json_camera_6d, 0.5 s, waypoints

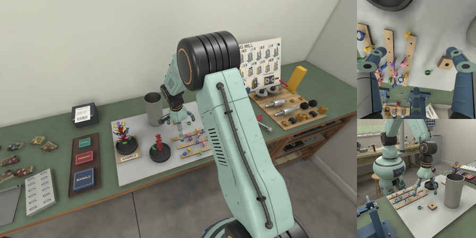R 14 39 872, 16 62 77, -4 -77 64, 136, tips 0 -76 147, 66 38 147, -66 38 147. Base. Camera 736, 0 -69 -73
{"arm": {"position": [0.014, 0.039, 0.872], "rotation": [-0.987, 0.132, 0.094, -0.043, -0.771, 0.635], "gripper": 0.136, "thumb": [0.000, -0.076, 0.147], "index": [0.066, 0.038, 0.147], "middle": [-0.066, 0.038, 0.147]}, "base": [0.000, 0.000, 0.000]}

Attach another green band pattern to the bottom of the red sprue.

{"arm": {"position": [0.034, 0.019, 0.891], "rotation": [-0.875, 0.417, -0.247, -0.475, -0.638, 0.606], "gripper": 0.101, "thumb": [0.000, -0.062, 0.147], "index": [0.048, 0.028, 0.147], "middle": [-0.047, 0.027, 0.147]}, "base": [0.000, 0.000, 0.000]}
